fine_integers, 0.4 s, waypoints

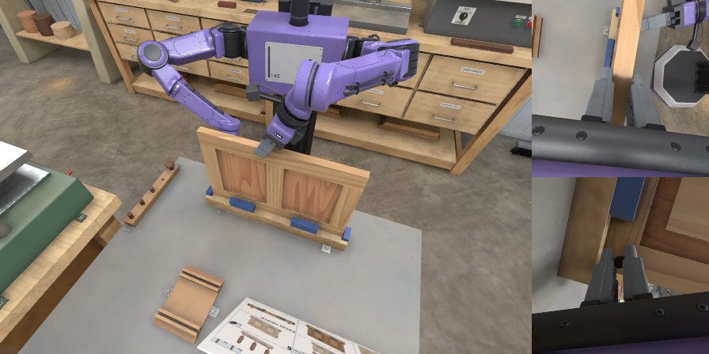R 525 -134 74, 95 26 -18, 5 42 90, 13. L 596 12 311, -6 -47 -88, -99 13 0, 20. Base. Camera 1030 128 752, -61 -16 -78, -24 97 -1
52496,-13419,7416,8087,16828,10287,1266,59575,1243,31058,18001,-20586,4583,1964,0,0,0

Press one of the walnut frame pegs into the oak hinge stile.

53211,-13510,7445,8104,16820,10297,0,59618,1222,30945,18000,-20592,4586,29,4,1,-2
